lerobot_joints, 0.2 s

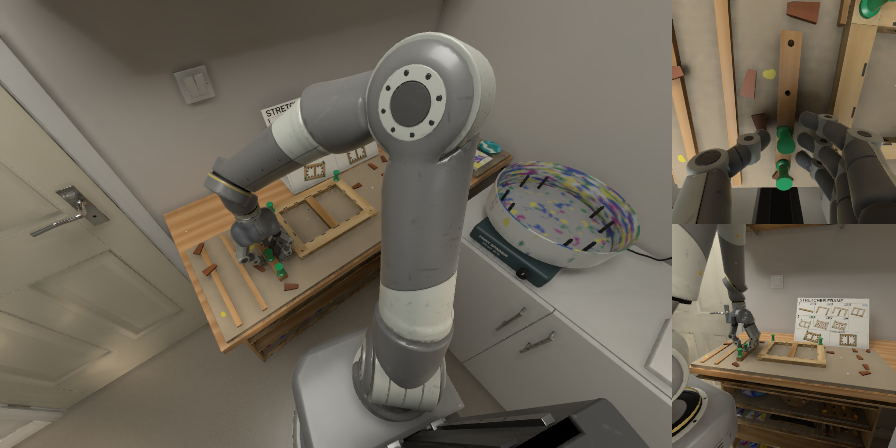R joints 28 22 61 122 -45 61 108, 451 172 65, 2 -5 -100, 28 -96 6, 35, tips 0 -30 176, 30 28 178, 0 28 178, -30 28 178. Torso joints 707. Camera 12 130 690, 59 -22 -78, -35 -94 0
{"j1.pos": 28.1, "j2.pos": 21.5, "j3.pos": 61.5, "j4.pos": 121.9, "j5.pos": -44.6, "j6.pos": 60.7, "j7.pos": 107.7, "grip.pos": 23, "thumb_x.pos": 0.0, "thumb_y.pos": -30.3, "thumb_z.pos": 175.9, "index_x.pos": 30.3, "index_y.pos": 28.4, "index_z.pos": 178.0, "middle_x.pos": 0.0, "middle_y.pos": 28.3, "middle_z.pos": 178.2, "ring_x.pos": -30.3, "ring_y.pos": 28.1, "ring_z.pos": 177.8, "t1.pos": 706.8}

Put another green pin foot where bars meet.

{"j1.pos": 27.7, "j2.pos": 21.8, "j3.pos": 61.1, "j4.pos": 122.1, "j5.pos": -44.9, "j6.pos": 60.3, "j7.pos": 108.3, "grip.pos": 23, "thumb_x.pos": 0.0, "thumb_y.pos": -30.5, "thumb_z.pos": 175.9, "index_x.pos": 30.3, "index_y.pos": 28.9, "index_z.pos": 178.7, "middle_x.pos": 0.0, "middle_y.pos": 28.4, "middle_z.pos": 178.2, "ring_x.pos": -30.3, "ring_y.pos": 28.6, "ring_z.pos": 178.5, "t1.pos": 706.8}
